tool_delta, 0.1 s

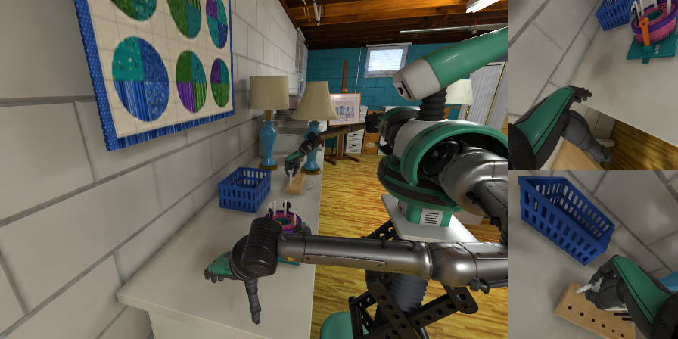R 193 440 1153, 0 100 0, -96 0 29, 0, tips 15 35 124, 16 57 125, 6 44 70, -9 40 62, -21 40 56. L -36 412 371, -1 100 -1, 56 -1 -83, 96, tips 15 17 120, 21 -111 122, 4 -112 123, -12 -112 118, -28 -109 99. Base. Camera 548, 0 34 94, 100 1 0

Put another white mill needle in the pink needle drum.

R500500500500500500499t501511497i501491497m500500497r499500497l500500498 L500500500t500500500m501500500r500500500l500500500 B500500500
